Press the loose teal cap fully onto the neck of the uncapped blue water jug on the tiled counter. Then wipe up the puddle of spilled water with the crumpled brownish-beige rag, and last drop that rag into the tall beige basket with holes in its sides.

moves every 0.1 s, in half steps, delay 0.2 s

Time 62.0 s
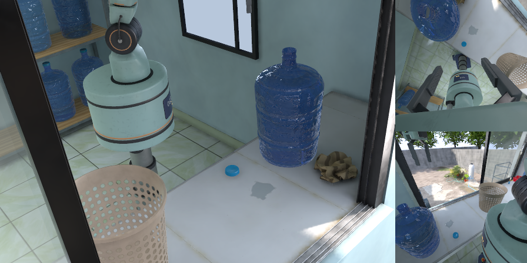C532 R533618632500600500493500400080e443541654

hold
R500502500
R500512500e500514500
R498528500e500528500
R498544500e500544500
R498558500e500552500
R500564500e502556500
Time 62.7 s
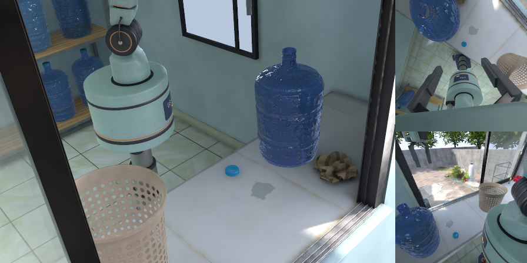C532 R533622632500600500493500400080e443545654

R500562500e502556500
R500558500e500556500
R500554500e500556500
R498554500e500556500
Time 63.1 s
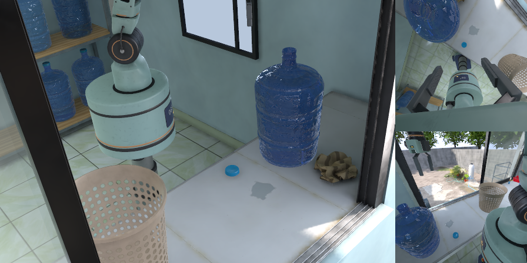C532 R533633632500600500493500400080e443554654

R500554500e500556500
R500556500e500556500
R500556500e500556500
R498554500e500556500
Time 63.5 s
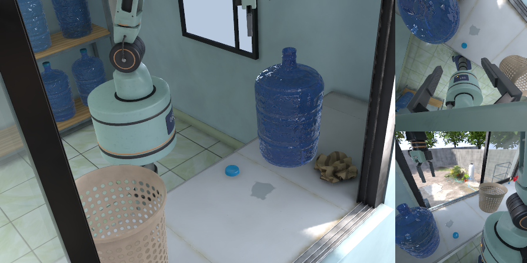C532 R533641632500600500493500400080e443563654

R498554500e498556500
R498554500e498556500
R500550500e498556500
R500540500e498554500
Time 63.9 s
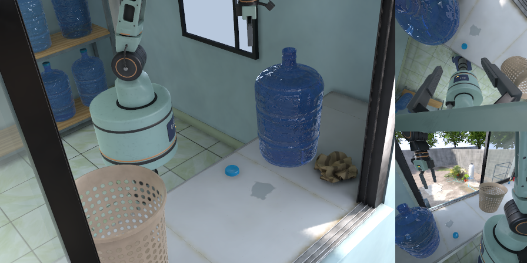C532 R533650632500600500493500400080e443572654

R500526500e498538500
hold
hold
hold
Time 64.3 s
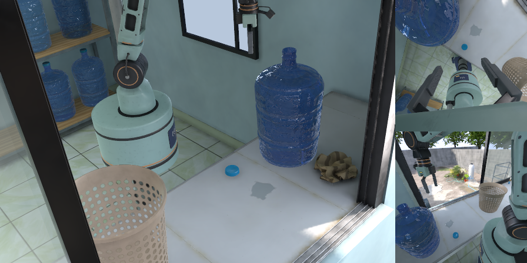C532 R533655632500600500493500400080e443579654

R526510491500502500494
R551524484500506500500
R557558478500510500500
R543596480500512500500
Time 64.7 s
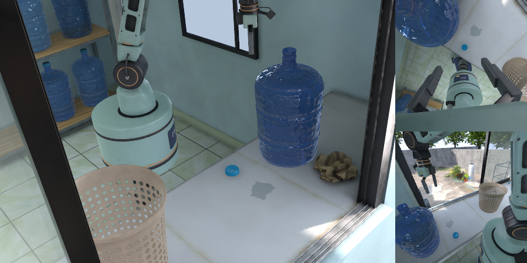C532 R536656631500600500492500400080e446580654

R509622486500512500500
R482636493500514498500
R464642499500514498500
R458644500500514498500
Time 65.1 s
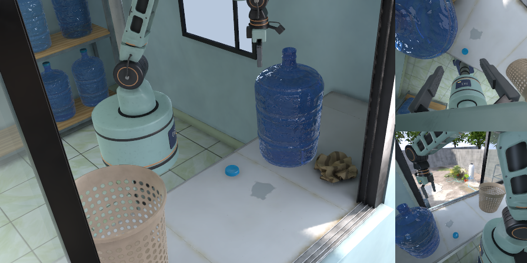C532 R540674629499600500485500401074e454583653

R454642502500514500500
R454642502500514500500
R454644502500514500500
R456642502500514500500
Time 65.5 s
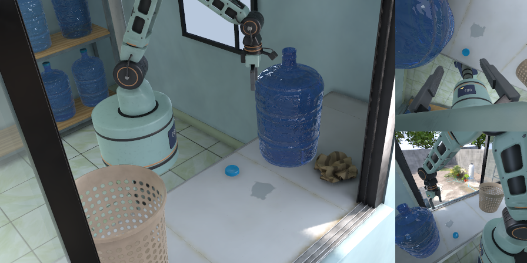C532 R532700629500600500476500403074e458585652

R456644502500514500500
R456642502500514500500
R454642502498514500500
R454642502498514500500
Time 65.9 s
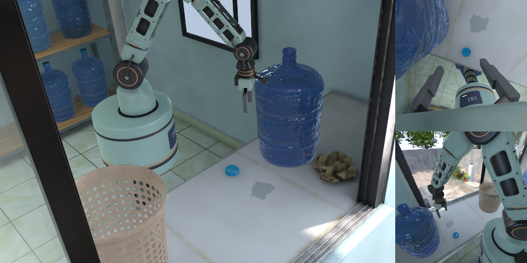C532 R526721629500600500470500405074e468590650

R454642500500514500500
R456644500500514498500
R456644500500512498500
R456642502500512498500
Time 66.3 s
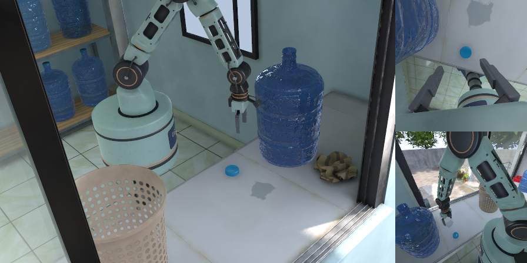C532 R519744630499600500462500407074e480599646

R458632504500512500500
R462618503500512500500
R468594501500510500500
R476572501500508500500
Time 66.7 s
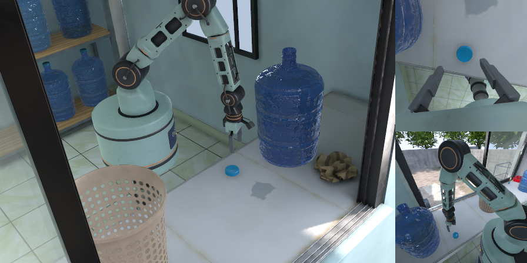C532 R512768630500600500455500411074e493614639

R486544499
hold
R498506502
hold
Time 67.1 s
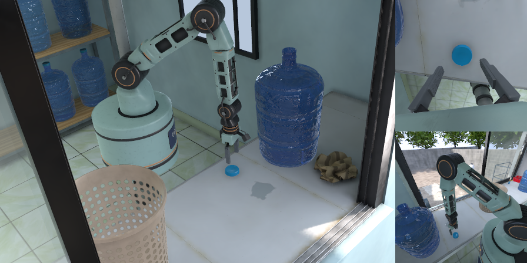C532 R510775630499600500453500412074e497621635

hold
hold
R500500500
R500502500
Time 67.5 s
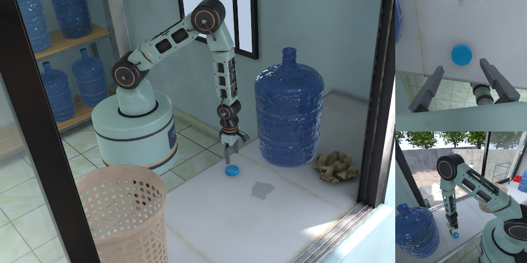C532 R509776630500600500453500412074e497622635

R496522502
R494546504
R490572504
R490584502
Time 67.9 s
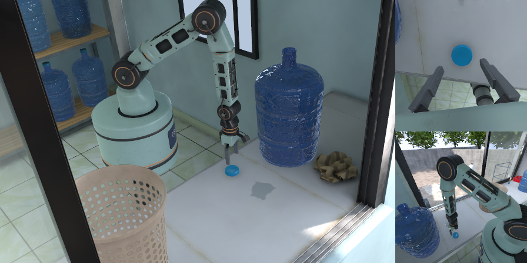C532 R509778630500600500453500412074e499624634

R492582502
R496570502
R498546502
hold
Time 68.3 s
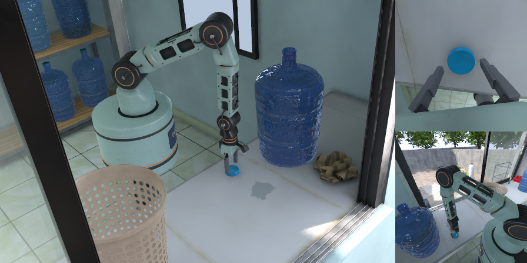C532 R508791631499600500453500412074e504637630

hold
R500500500500500498460
R500500500500500498460
R500500500500500500460
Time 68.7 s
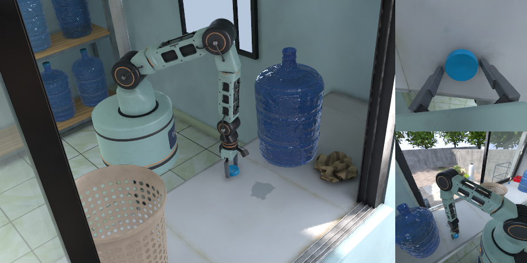C532 R508794631500600500453500412074e505640629

hold
R500500500500500500460
R500498500500500500490
R498498498500500500490
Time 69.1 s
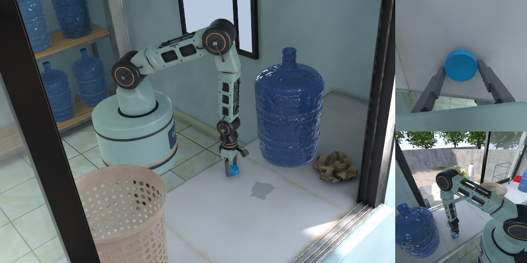C532 R508795631500600500453500412061e505640629

R498498500500500500490
hold
R500500500
hold
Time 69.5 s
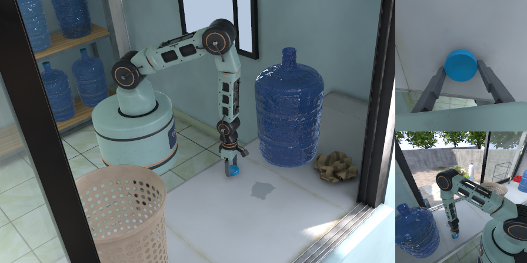C532 R508794631500600500453500412061e505640629

hold
hold
hold
R506474498
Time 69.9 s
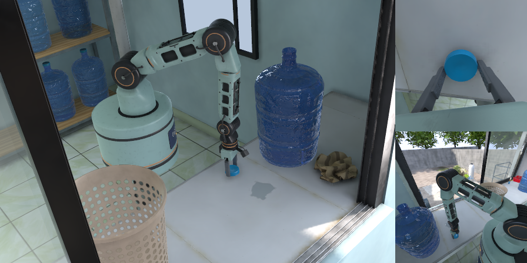C532 R508795631500600500453500412061e505640629

R514448495
R522418493
R524398491
R530382489
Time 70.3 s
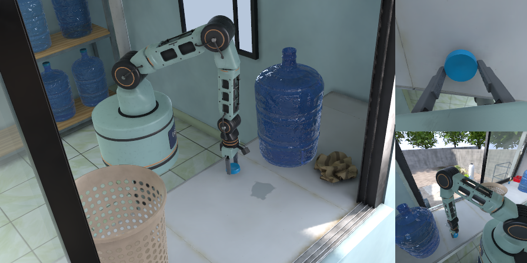C532 R510788630500600500453500412061e503634631

R534368489
R537360487
R539358487
R539356487
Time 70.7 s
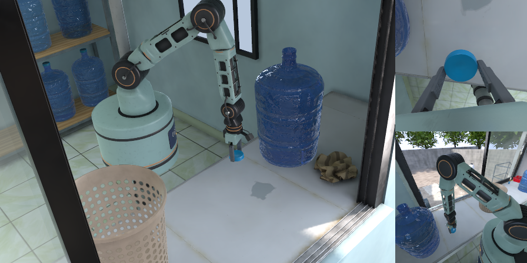C532 R515768628500600500453500412061e494616637

R539356487
R539354487
R539354487
R539354485
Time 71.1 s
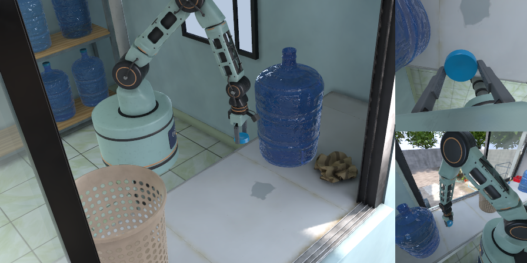C532 R521745626500600500453500412061e482601645

R539354487
R539354487
R541356488
R542356490
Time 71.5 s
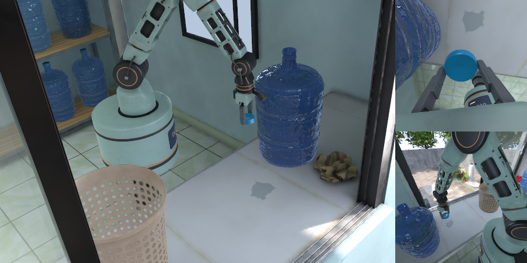C532 R528721624500600500453500412061e470591650

R544358492
R548360500
R554362506
R563368518
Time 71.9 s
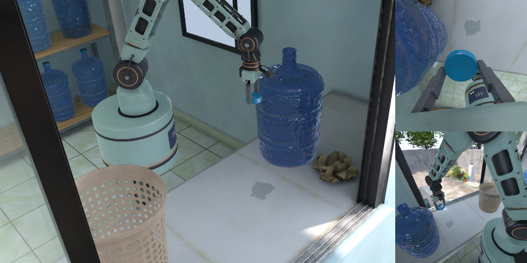C532 R535698623500600500453500412061e461586652

R571376529
R580386541e523512521
R586396551
R590408559500498500500
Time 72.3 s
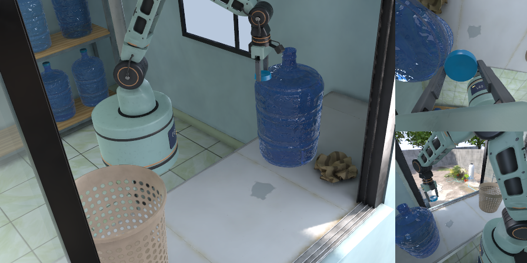C532 R545678626500600500453500412061e461586653

R588422563
R578440561
R566456553
R547472538
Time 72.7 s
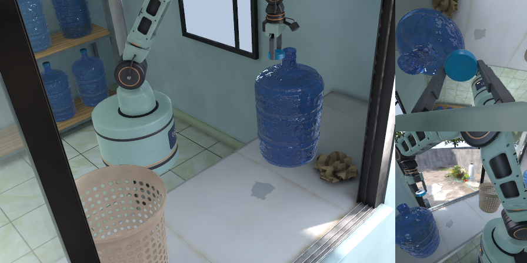C532 R559664636500600500453500411061e468590657

R529482523
R514492513
R506496506
hold
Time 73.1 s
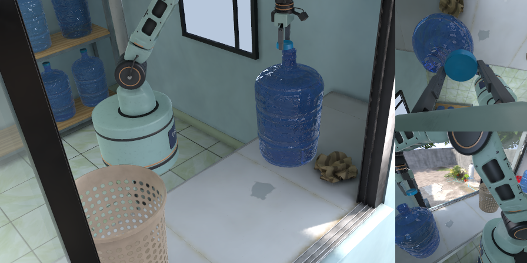C532 R565660640500600500453500411061e473593658

hold
hold
R507504518506500496500
R514512541514500493500
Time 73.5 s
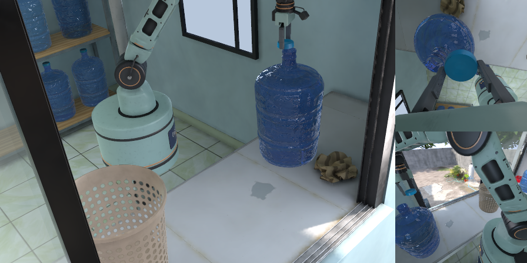C532 R566660641500600500454500411061e473593658

R522520561520500489500
R523524569523500487500
R523528567522500489500
R522530561518500491500
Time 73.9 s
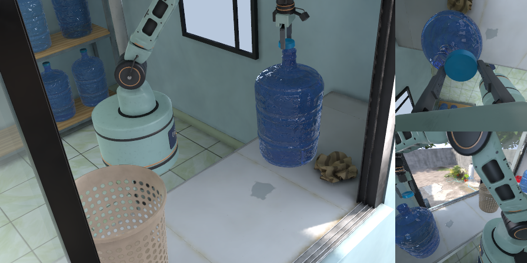C532 R569662649505600509454510412061e473593658

R518530549514500493500
R513528535
R505520520
R502512512
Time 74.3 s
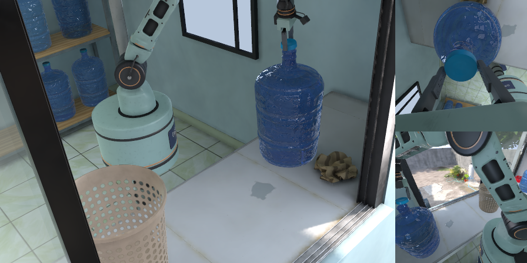C532 R572667657509598517454520413061e474594658

hold
R500502502
hold
hold
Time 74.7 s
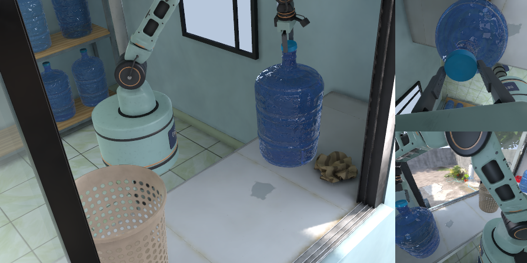C532 R572669659510598518455520413061e474594659

R500506500
R500514500
R500516500
R500512502
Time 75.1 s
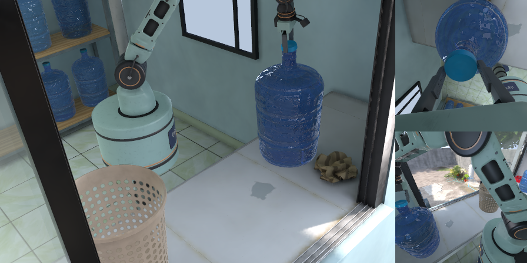C532 R572670659510598518455520413061e475594659

R500504504
R502500506
R504500506
R504500506496500502500
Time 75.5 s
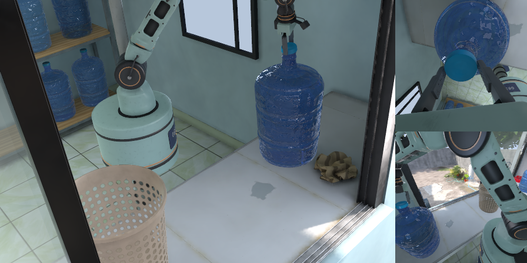C532 R573672659509598518455520413061e475594659

R502502504492500504500
R502502506486500507500
R502502506484496507500
R502502504484492507500
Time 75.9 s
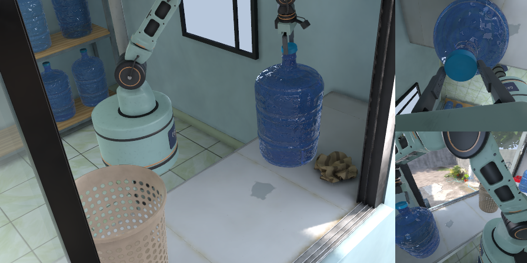C532 R573672659507599514454515413061e476595661

R502500504488486506500
R502502504492480504500
R502502504496476502500
R502504504498474500500
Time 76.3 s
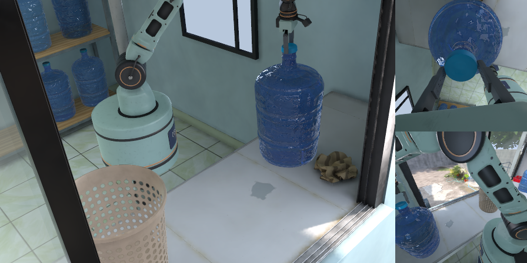C532 R573672659502600506459507409061e478597663

R502504502498472500500
R502502502498474500500
R502502502498474500500
R502504502498476500500
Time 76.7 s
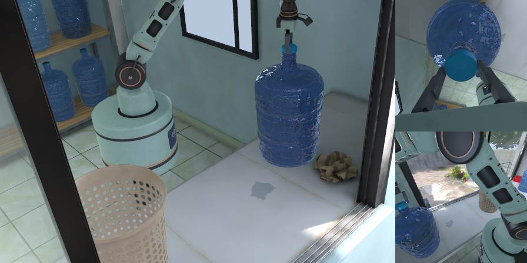C532 R573672659501600505472505404061e479598662

R502504502496478500500
R502506500494482500500
hold
hold
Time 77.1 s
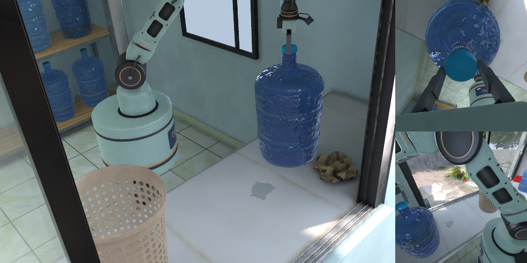C532 R573673659500600502484502401061e480598663

hold
hold
hold
R500510502
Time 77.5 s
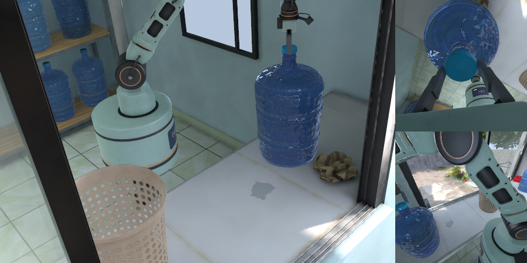C532 R573673659500600501486501401061e480598663

R500518500498500500500
R500526500
R500526500
R500528500
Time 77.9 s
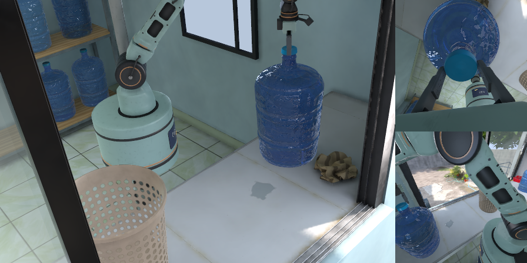C532 R573675659500600500486500401061e480598663

R500534500
hold
R500534500
hold
